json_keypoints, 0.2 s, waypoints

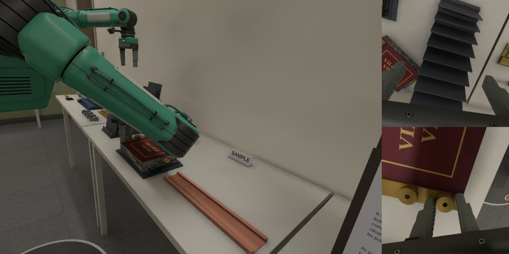R 394 -29 73, 0 0 -100, -95 -31 0, 29. L 543 198 363, 0 0 -100, 0 100 0, 110. Base. Camera 7 -773 395, 69 66 -31, 70 -71 6
{"right": {"points": [394.1, -29.3, 192.6, 417.1, -22.0, 72.5, 370.2, -37.0, 72.7]}, "left": {"points": [543.5, 198.5, 483.1, 543.3, 263.4, 363.1, 543.3, 133.4, 363.2]}, "base": [0.0, 0.0, 0.000]}

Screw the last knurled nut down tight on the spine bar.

{"right": {"points": [393.5, -29.5, 192.0, 411.8, -14.2, 71.9, 374.5, -45.6, 72.2]}, "left": {"points": [543.7, 198.2, 483.1, 543.4, 263.4, 363.2, 543.4, 133.4, 363.1]}, "base": [0.0, 0.1, 0.000]}
